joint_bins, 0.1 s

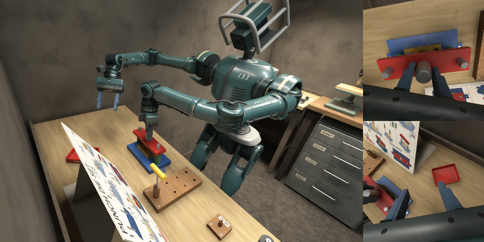R joints 90 59 -84 89 -76 59 -23, 580 -256 212, 41 48 -78, 76 -65 0, 58. L joints 86 -6 -87 67 -96 91 -129, 469 -103 122, 1 -1 -100, 37 93 0, 34. Torso joints 427. Base. Camera 832 463 594, -60 -62 -50, -76 64 11

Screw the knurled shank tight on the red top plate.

128 128 128 128 128 128 128 134 126 127 132 128 124 131 169 95 127 128 128 128
